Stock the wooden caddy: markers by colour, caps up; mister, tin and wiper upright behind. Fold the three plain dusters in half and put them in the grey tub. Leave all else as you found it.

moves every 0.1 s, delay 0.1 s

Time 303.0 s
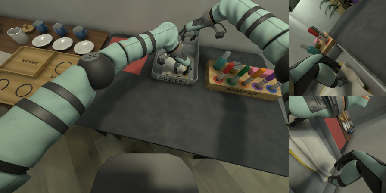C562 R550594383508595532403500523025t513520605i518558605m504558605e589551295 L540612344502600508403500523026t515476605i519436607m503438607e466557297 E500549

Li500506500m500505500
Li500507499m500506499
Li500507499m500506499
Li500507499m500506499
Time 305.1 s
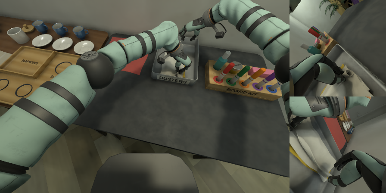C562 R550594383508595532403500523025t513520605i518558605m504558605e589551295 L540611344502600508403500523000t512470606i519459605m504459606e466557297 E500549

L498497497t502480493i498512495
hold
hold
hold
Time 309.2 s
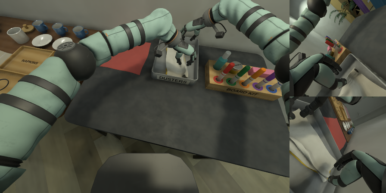C562 R550594382508595531403500523025t513520605i518558605m504558605e589551295 L539596344520598509404517522020t513477604i518444605m504444605e454554301 E500549

L487494498
hold
L499498499
hold
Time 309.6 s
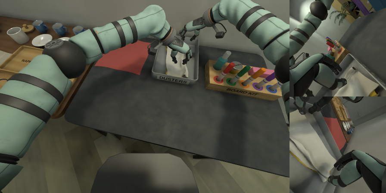C562 R550594382508595531403500523025t513520605i518558605m504558605e589551295 L535594344520598508404517522020t513477604i518444605m504444605e448553303 E500549

L498498499t500503500i500497500m500497500
L492498500500500501500t500508500i500492500m500491500
L485497501500500502500t500514500i500486500m500486500
L479496502500500502500t500517500i500483500m500483500
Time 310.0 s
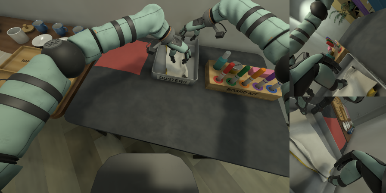C562 R550594382508595531403500523025t513520605i518558605m504558605e589551295 L533594344518598508404516522030t513482605i518439605m504439605e447553303 E500549

L475496503500500502500t500519500i500482500m500482500
L471496504499500503500t500515500i500486500m500486500
L468496506499500504500i500492500e484494501
L464496506500501504500e482493501
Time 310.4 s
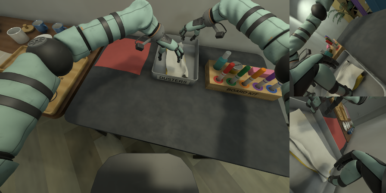C562 R550594382508595531403500523025t513520605i518558605m504558605e589551295 L524593346515599508403513522067t513501605i518420606m504421605e439552303 E500549

L462496506500501504500
L462497507499500504500
L462499507499500504500
L462501507499500504500
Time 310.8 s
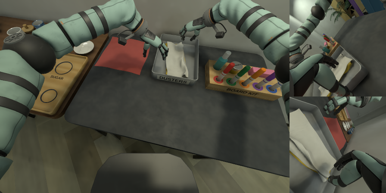C562 R550594382508595532403500523025t513520605i518558605m504558605e589551295 L505592350509599507403507522074t512505605i518417606m504418605e429549303 E500549

L462503507499500503500
L462503507499500503500
L462504507499500503500
L463505507499500503500e491500498
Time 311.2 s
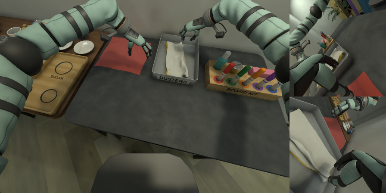C562 R550594382508595531403500523025t513520605i518558605m504558605e589551295 L488594354504600506403503522074t512504605i518417606m504418605e421550301 E500549

L465508507e493501498
L469511507500501501500
L473514506
L477515505500501501500
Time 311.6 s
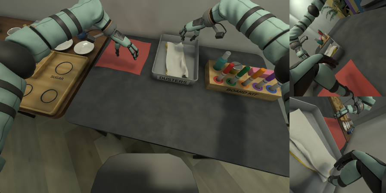C562 R550594383508595532403500523025t513520605i518558605m504558605e589551295 L474599358503600505403501523074t512504605i518417606m504418605e416551300 E500549

L479515504500502500500
L483514503e505515500
L486514502
L489514501
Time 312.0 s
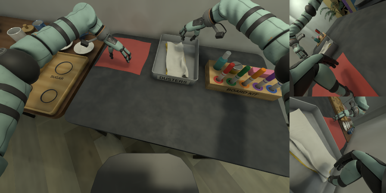C562 R550594382508595531403500523025t513520605i518558605m504558605e589551295 L465606360503600505403502525074t512504605i518417606m504417605e415556299 E500549

L493512501
L497510499
L499509498
L500507498
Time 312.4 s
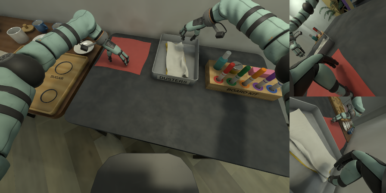C562 R550594382508595532403500523025t513520605i518558605m504558605e589551295 L463612361503600505403502525074t512504605i518417606m504417605e416560299 E500549

L500504498
hold
L499500498500501500500t500499500
hold
